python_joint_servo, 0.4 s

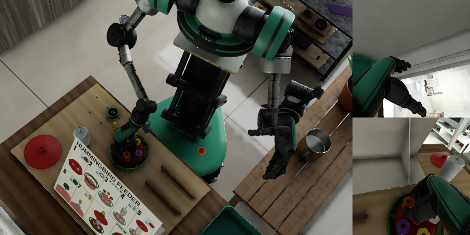R joints 26 27 -52 100 -4 -77 112, 511 -91 93, 32 35 -88, 66 -75 -5, 14, tips 15 27 124, 15 67 125, 7 45 63, -10 43 56, -22 42 50. L joints 51 23 12 121 24 -88 110, 529 322 673, 83 -55 10, -55 -78 31, 96, tips 15 12 123, 21 -106 124, 4 -106 125, -13 -107 122, -28 -104 102. Torso joints 377. Base. Camera 1011 224 1628, -43 -13 -89, -47 88 10
right.servo_j([0.447, 0.464, -0.902, 1.741, -0.069, -1.336, 1.956])
right.gripper.move(0.014)
right.move_thumb(0.015, 0.027, 0.124)
right.move_index(0.015, 0.067, 0.125)
right.move_middle(0.007, 0.045, 0.063)
right.move_ring(-0.010, 0.043, 0.056)
right.move_little(-0.022, 0.042, 0.050)
left.servo_j([0.883, 0.402, 0.211, 2.104, 0.418, -1.534, 1.922])
left.gripper.move(0.096)
left.move_thumb(0.015, 0.012, 0.123)
left.move_index(0.021, -0.106, 0.124)
left.move_middle(0.004, -0.106, 0.125)
left.move_ring(-0.013, -0.107, 0.122)
left.move_little(-0.028, -0.104, 0.102)
torso.move(0.377)
base.move(0.000, 0.000, 0.000)

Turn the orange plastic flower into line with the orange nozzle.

right.servo_j([0.474, 0.268, -0.918, 1.598, -0.264, -1.596, 2.181])
right.gripper.move(0.000)
right.move_thumb(0.016, 0.043, 0.119)
right.move_index(0.017, 0.050, 0.120)
right.move_ring(-0.010, 0.044, 0.055)
